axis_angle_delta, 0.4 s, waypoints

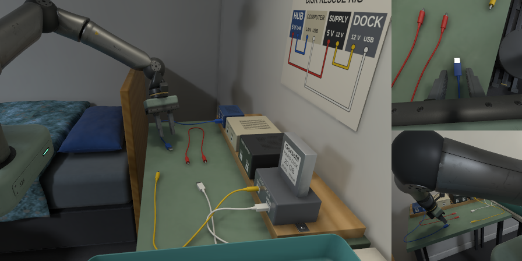R 471 278 57, 15 -41 -90, -94 -34 0, 32. Base. Camera 464 -546 455, 12 90 -43, 99 -13 1

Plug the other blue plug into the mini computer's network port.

position: 0.2 -0.9 -4.0; rotation: 0.00 0.00 -1.00 0.8
base: 0.0 0.0 0.0
